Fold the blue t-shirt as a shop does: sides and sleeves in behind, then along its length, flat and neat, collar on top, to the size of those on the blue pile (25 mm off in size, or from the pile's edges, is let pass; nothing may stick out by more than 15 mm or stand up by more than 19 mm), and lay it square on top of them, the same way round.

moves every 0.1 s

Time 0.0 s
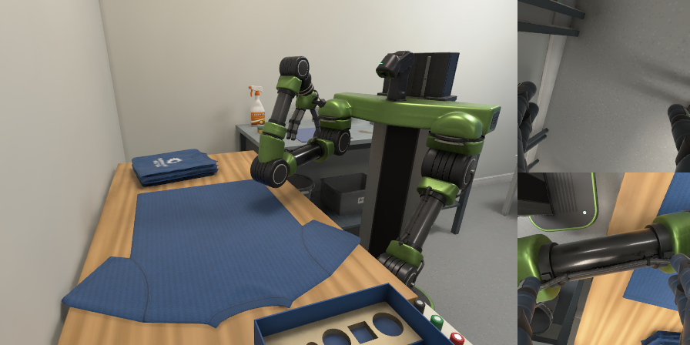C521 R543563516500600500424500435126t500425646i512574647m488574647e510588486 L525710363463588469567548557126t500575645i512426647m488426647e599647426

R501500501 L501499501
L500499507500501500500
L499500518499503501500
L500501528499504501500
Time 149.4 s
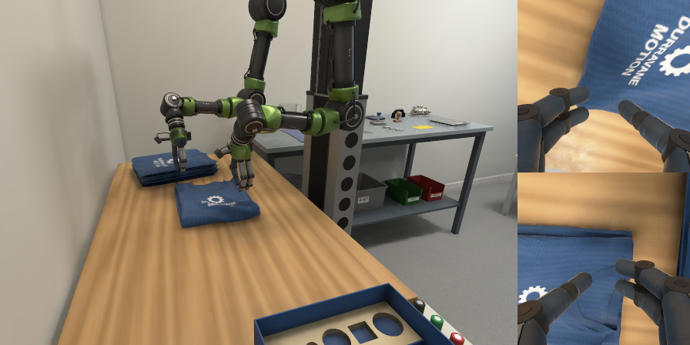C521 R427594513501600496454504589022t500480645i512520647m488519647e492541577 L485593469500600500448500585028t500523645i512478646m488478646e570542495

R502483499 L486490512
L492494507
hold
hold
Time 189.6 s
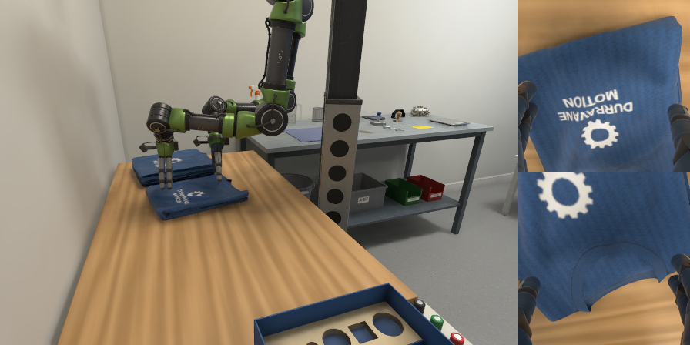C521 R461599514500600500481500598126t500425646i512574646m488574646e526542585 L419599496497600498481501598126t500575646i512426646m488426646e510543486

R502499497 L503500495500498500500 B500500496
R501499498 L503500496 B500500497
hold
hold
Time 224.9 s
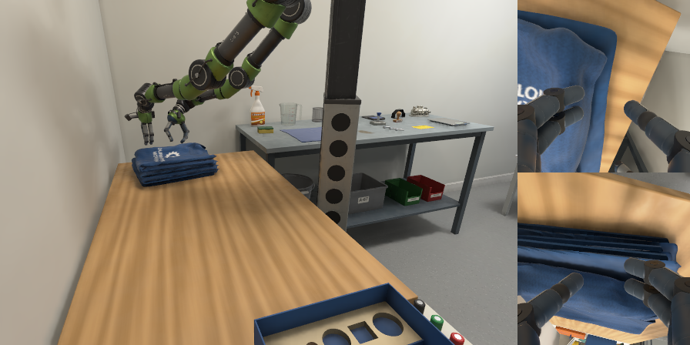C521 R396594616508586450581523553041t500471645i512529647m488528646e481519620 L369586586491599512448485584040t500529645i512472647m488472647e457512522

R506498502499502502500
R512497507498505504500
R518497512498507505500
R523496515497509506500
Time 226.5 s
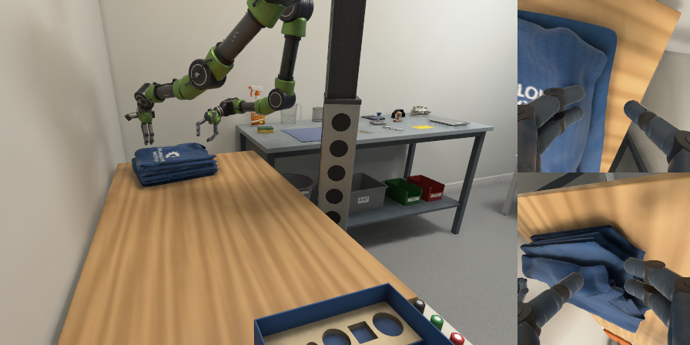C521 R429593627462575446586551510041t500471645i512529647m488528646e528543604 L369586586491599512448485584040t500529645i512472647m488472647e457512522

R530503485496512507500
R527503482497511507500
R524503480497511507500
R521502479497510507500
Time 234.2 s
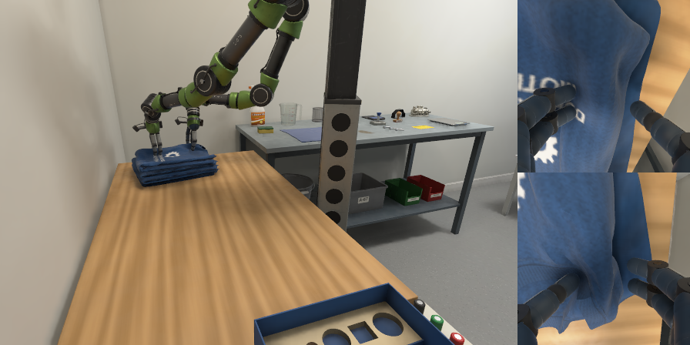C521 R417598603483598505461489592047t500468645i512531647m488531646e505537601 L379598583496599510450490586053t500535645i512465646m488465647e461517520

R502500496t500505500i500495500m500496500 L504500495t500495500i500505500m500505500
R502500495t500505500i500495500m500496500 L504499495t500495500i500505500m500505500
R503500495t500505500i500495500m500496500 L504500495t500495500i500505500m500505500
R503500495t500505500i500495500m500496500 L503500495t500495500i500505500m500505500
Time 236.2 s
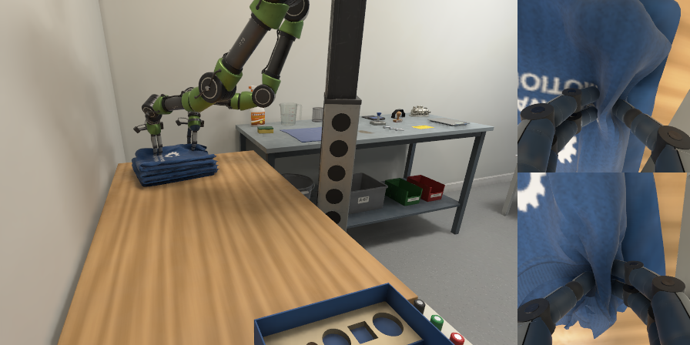C521 R418598599483598505461489592009t500484647i512511648m488509648e507538600 L382598578496599510450490586011t500516647i512488648m488488648e465522516

Rm500491499 Li500509499
Rt500507497i500494498m500493497
Rt500516494i500487495m500488494 Lt500492497i500506497m500506498
Rt500524489i500481492m500482490 Lt500483493i500512494m500513495
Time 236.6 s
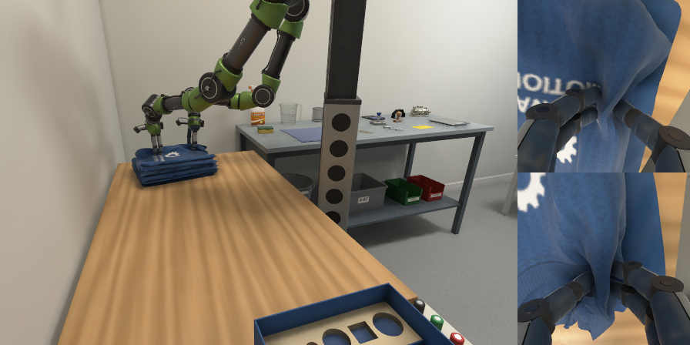C521 R419598599483598505461489592006t500485646i512509647m488507648e507538599 L382598578496599510450490586010t500516647i512490648m488488648e465522516

Rt500525487i500481490m500480489 Lt500476488i500518490m500519491
Lt500475488i500520490m500520491
Ri500482491 Lt500477488
Rm500480490
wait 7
R501498499501500501500 L501498500501500500500
R501496499502500501500 L501496500502500501500
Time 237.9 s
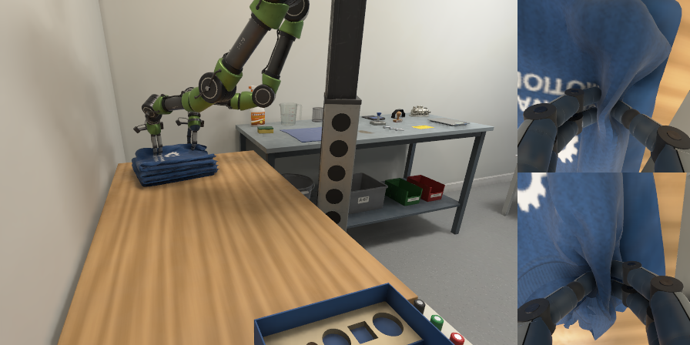C521 R419598599483598505461488592005t500486645i512509647m488508648e507538599 L382598578497599510450490586006t500513645i512490647m488490647e465522516

R501494499503500501500 L501494499504500501500
R500492499504500502500 L501492499505500502500
R501491499505500502500 L501491499506500502500
R501490499505500503500 L501490499506500502500
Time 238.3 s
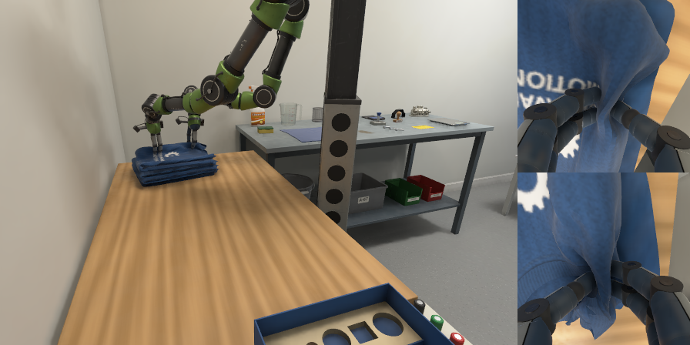C521 R418597599481598509462485591005t500486645i512509647m488508648e508539599 L382596578495599514450486586006t500512645i512490647m488490647e467524514

R501489499506500503500 L501489499507500502500
R502489498506500503500 L501488499507500503500
R501489498506500502500 L502489498507500503500
R502489498506500502500 L502489498507500503500
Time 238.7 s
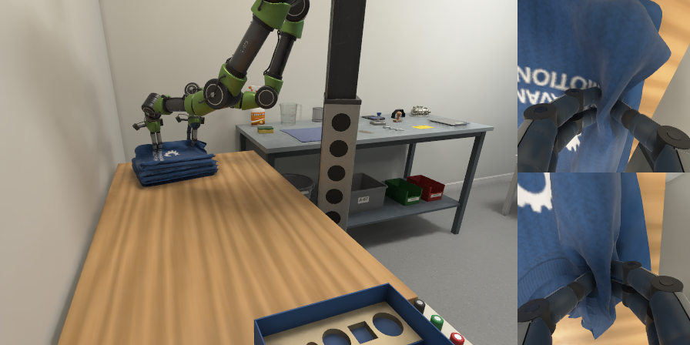C521 R419593599478596515462477590005t500486645i512509647m488508648e510539598 L382593578492597522451477584005t500512645i512490647m488490647e470527512

R501489498506499502500 L502489498506500502500
R502491498505500502500 L502490498506500502500
R501492498504500502500 L501491498505500501500
R502494499503500502500 L501493498504500501500
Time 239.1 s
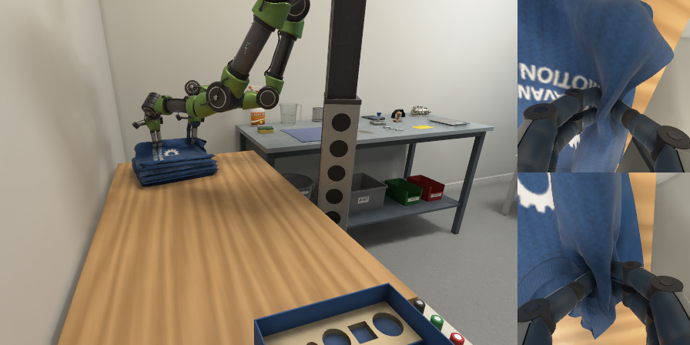C521 R419590598476595520463472588005t500487645i512509647m488508648e511540597 L382590578491596527451472583005t500512645i512490647m488490647e472529509

R501495499 L501495499503500501500
hold
R501498499501500500500
hold
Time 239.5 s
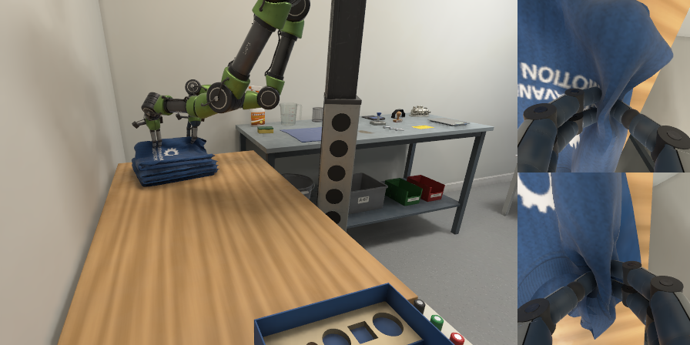C521 R419590598476595522463470588005t500487645i512509647m488508648e512540596 L382589578490595529452470582005t500512645i512490647m488490647e473529509

hold
R501499500
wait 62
L501499500
R500499501 L500499501500500501500
R499499503 L500499503
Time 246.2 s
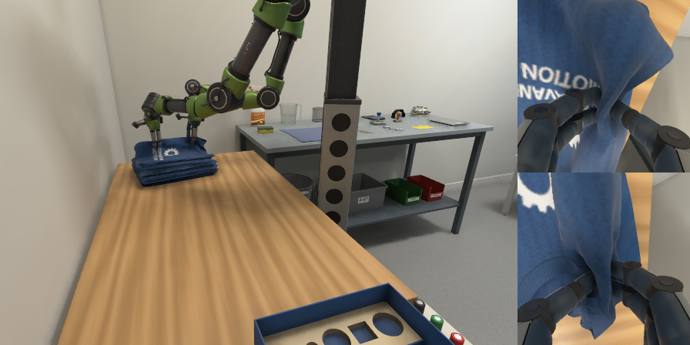C521 R419589598476594522463470588005t500487645i512509647m488508648e512540596 L382589578490595529452470582005t500512645i512490647m488490647e473529509

R498499505 L499499504500499502500
R497499506 L498499506501499503500
R497499507501500501500 L497499507501499504500
R496499509 L496498509501499504500
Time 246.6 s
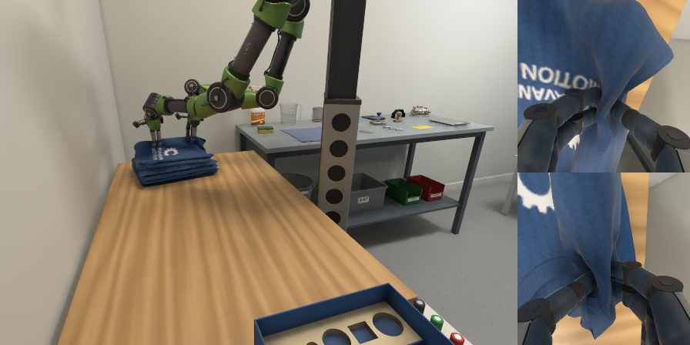C521 R417589600475594522463470588005t500487645i512509647m488508648e511540597 L381589580487595529452468582005t500512645i512490647m488490647e473529509

R496499510 L495498510501498505500
R495499512501500500500 L495498511501498505500
R494499512 L495499512501498505500
R493499513502500500500 L495499513500498506500
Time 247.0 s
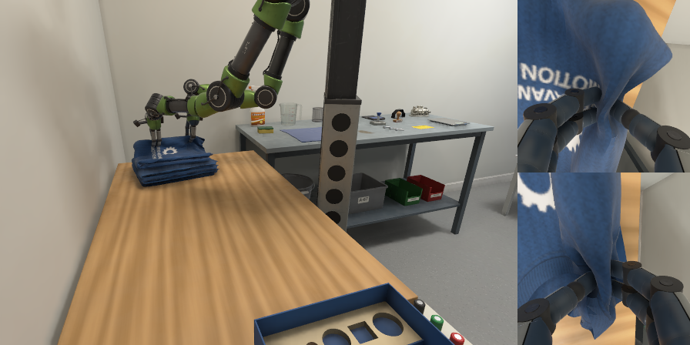C521 R416589604475594523463469587005t500487645i512509647m488508648e509539598 L379589583482594530452465580005t500512645i512490647m488490647e473529511

R493499513 L494499513500498506500
R494499513502500501500 L494499513500498506500
R494499514 L494499513501498506500
R494499513 L494498513501498506500
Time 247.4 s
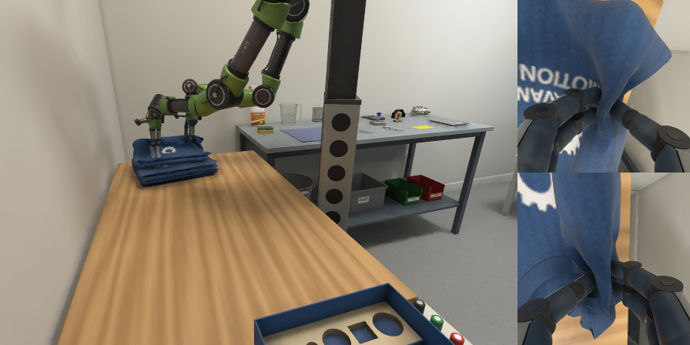C521 R413589608475594525463467587005t500487645i512509647m488508648e507538599 L376589588475592529452462579005t500512645i512490647m488490647e472527513

R493499513501500501500 L494499513501498506500
R494499512 L494499512501498506500
R494499512 L495500511501498506500
R495499511501500500500 L496499510501498505500
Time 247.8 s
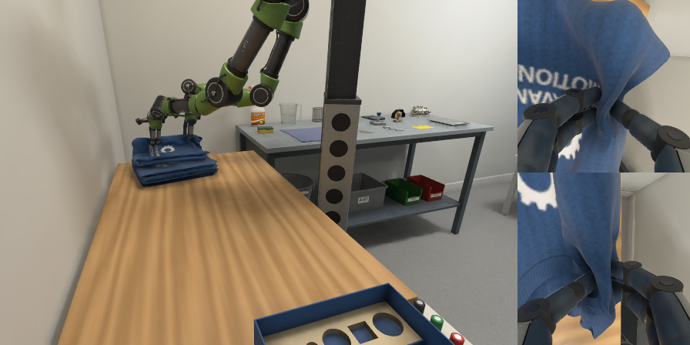C521 R411590612474593525463466587005t500487645i512509647m488508648e505537600 L374589592469590529453459578005t500512645i512490647m488490647e471526516

R495498510 L497498509501499505500
R496499508 L497498508500499504500
R497499506501500500500 L497499506500499503500
R498499504 L498499505500499502500
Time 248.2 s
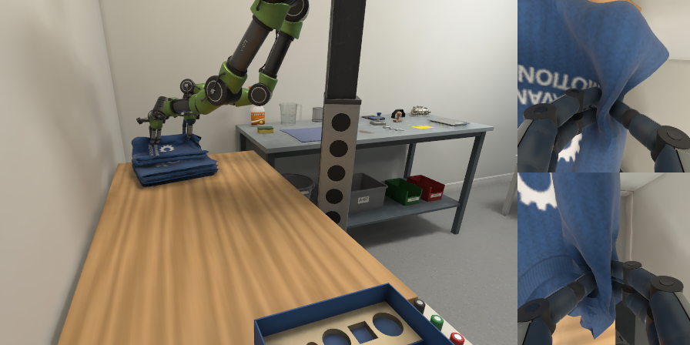C521 R410590615474593526463466586005t500487645i512509647m488508648e503536601 L373589594466589529454457578005t500512645i512490647m488490647e470525518

R499499503 L499498503
L500498502
hold
L501498500501500501500
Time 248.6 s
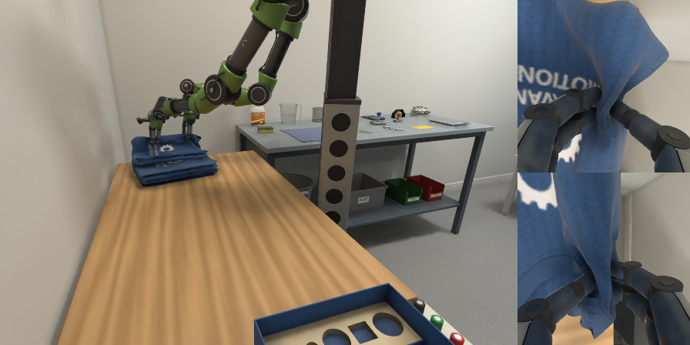C521 R409590616474593526463465586005t500487645i512509647m488508648e502536601 L372589595465589529454456577005t500512645i512490647m488490647e470524519

hold
hold
hold
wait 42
R500499501 L501499500
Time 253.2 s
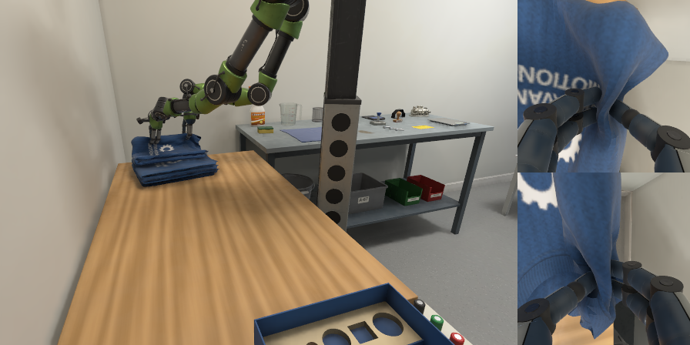C521 R409590616474593526463465586005t500487645i512509647m488508648e502536601 L372589595464589530454456577005t500512645i512490647m488490647e470524518

R499500503 L500500502
R498501505 L499501504
R497502506 L498501505
R497504506 L498502505
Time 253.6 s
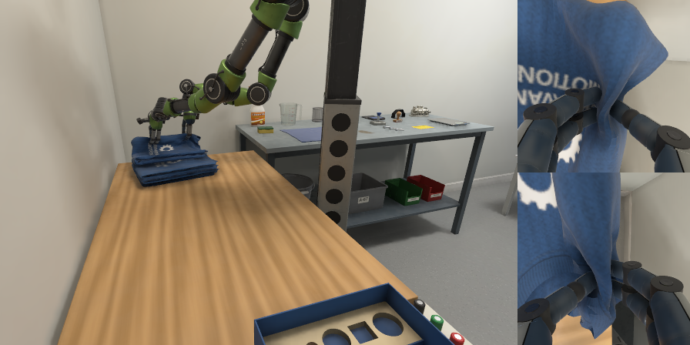C521 R408590617474593526463465586005t500487645i512509647m488508648e501536602 L372590596464589530454456577005t500512645i512490647m488490647e469523520

R497505506 L498503505
R498506505 L498504505
R499507505 L498505504
R499507504 L498506504
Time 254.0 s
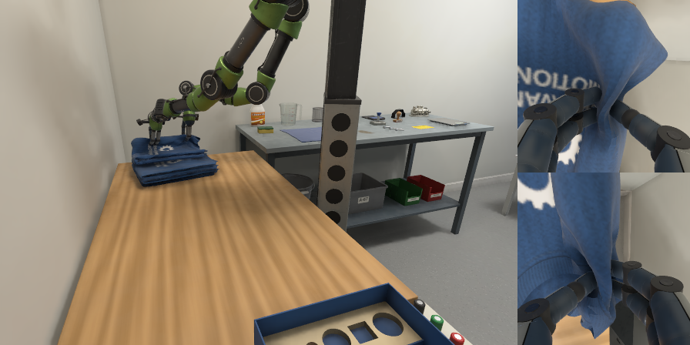C521 R407592619474593526463465586005t500487645i512509647m488508648e500535602 L370592598464589530454456577005t500512645i512490647m488490647e466520522

R499508503 L499506503
R499509502 L500507502
R499509501 L500506501
R500508501t500523489 L501505500
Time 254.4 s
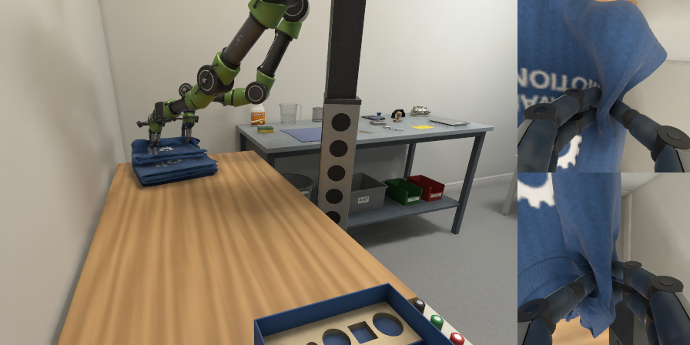C521 R406595620474593526463465586005t500487645i512509647m488508648e499535603 L370594600464589530454456577005t500512645i512490647m488490647e463516524

R500506500 L501504499
R501504500
hold
hold
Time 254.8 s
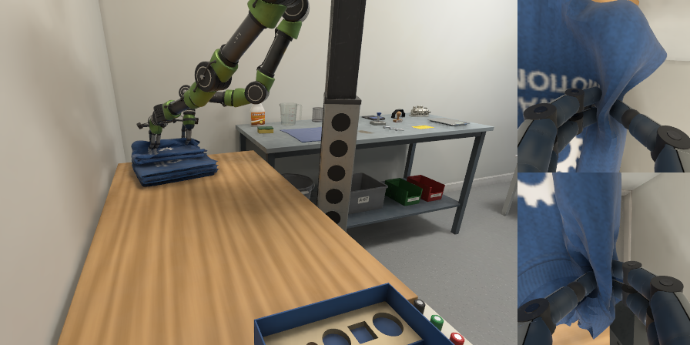C521 R406597620474593526463465586005t500487645i512509647m488508648e499535603 L370596600464589530454456577005t500512645i512490647m488490647e461513526

hold
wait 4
L502497498
hold
hold
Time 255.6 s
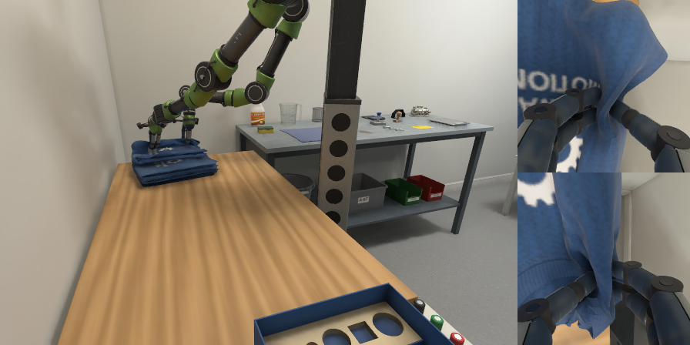C521 R406597621474593526463465586005t500487645i512509647m488508648e499535603 L370596600464589530454456577005t500512645i512490647m488490647e461514526

hold
hold
hold
L503493499499500499500
L503489498498501498500t500483492i500514493m500513494
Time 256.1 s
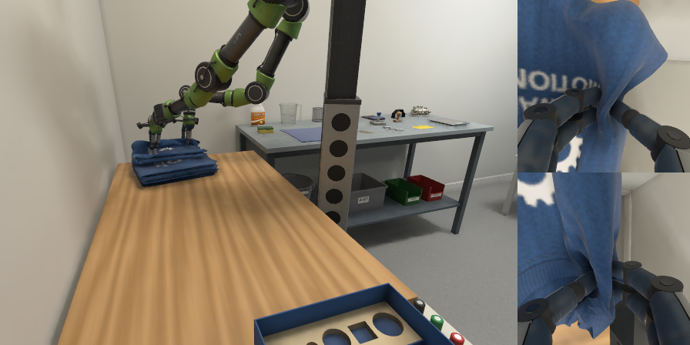C521 R406597621474593526463465586005t500487645i512509647m488508648e499535603 L370595600465589529454456577005t500512645i512490647m488490647e461514526

L503485497498501497500t500499497i500498497m500498498
L502483494498501497500t500515500i500484499m500483500
L503481492497500497500t500519501i500481500m500480500
L503481490497500496500t500519501i500481500m500481500
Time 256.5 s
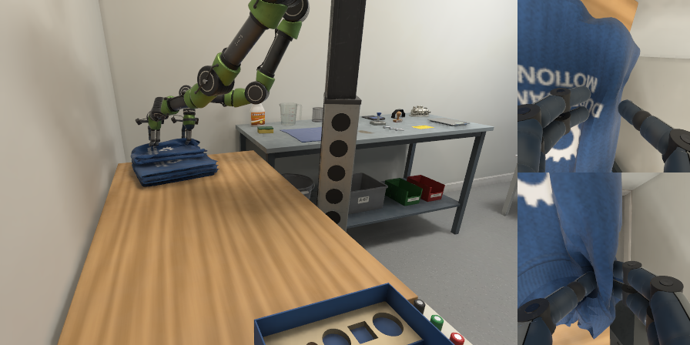C521 R406597621474593526463465586005t500487645i512509647m488508648e499535603 L370591599468591527453460579035t500527645i512475647m488475647e463517523

L504480488497500496500t500509501i500491500m500491500
L504481485497500495500t500502500i500497500m500498500
L505482483497501495500
L505483481496501495500
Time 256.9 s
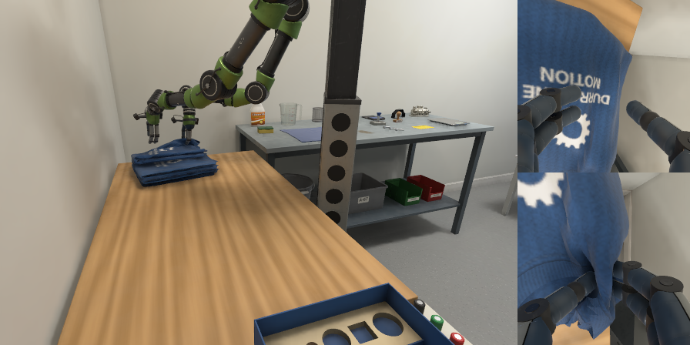C521 R406597620474593526463465586005t500487645i512509647m488508648e499535603 L371585594473593525452465580045t500532645i512469647m488470647e466520520

L505485479496501495500
L505486477496501495500
L505490475496501495500
L505491474496501495500
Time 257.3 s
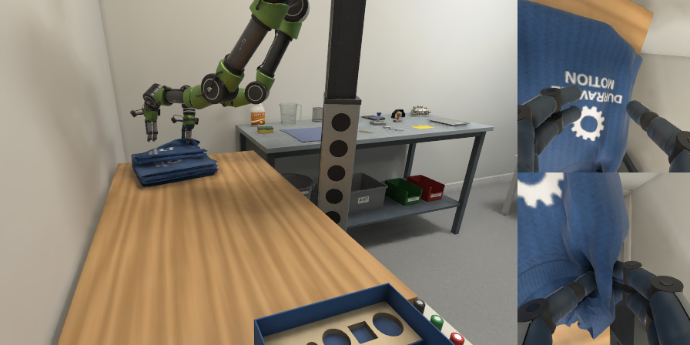C521 R406597620474593526463465586005t500487645i512509647m488508648e499535603 L373581588478595521451471582045t500531645i512470647m488470647e467523517

L505494474496501495500
L505496473496501495500
L506499475496501495500
L505501476497501495500
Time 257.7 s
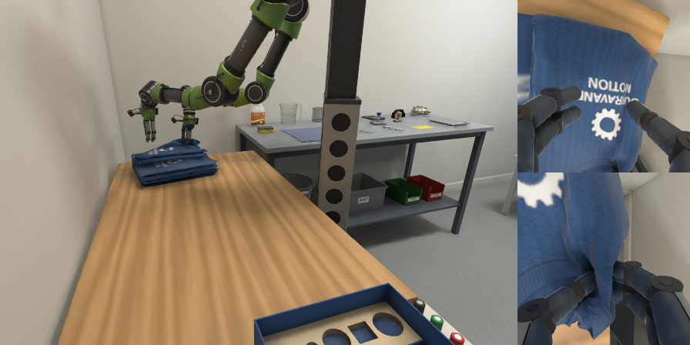C521 R406597620474593526463465586005t500487645i512509647m488508648e499535603 L374581580483597517451477584045t500531645i512470647m488470647e468525514

L505503477497501495500
L504505479497501495500
L504507482496501495500
L503508484496500495500
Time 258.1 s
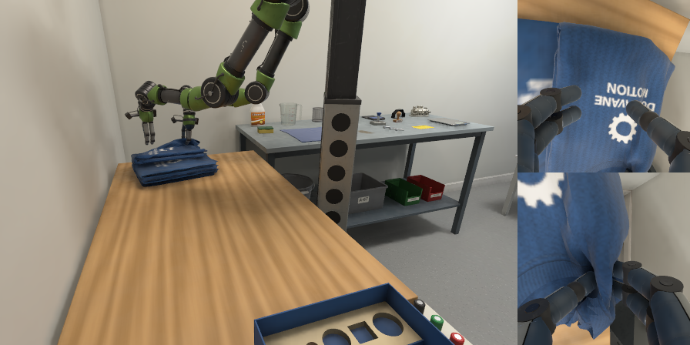C521 R406597620474593526463465586005t500487645i512509647m488508648e499535603 L375582574488598515450481585045t500531645i512470647m488470647e468526512

L503508487496500495500
L503509490497501495500
L502509492497501496500
L502509494497501496500
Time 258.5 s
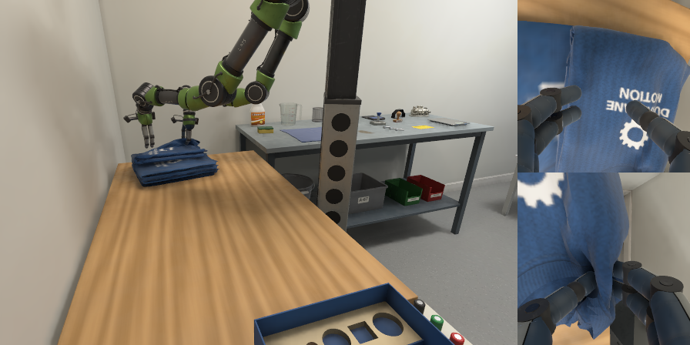C521 R406597620474593526463465586005t500487645i512509647m488508648e499535603 L376586570494599511450488586045t500531645i512470647m488470647e466524511

L501508496
L501507498498500497500
hold
hold
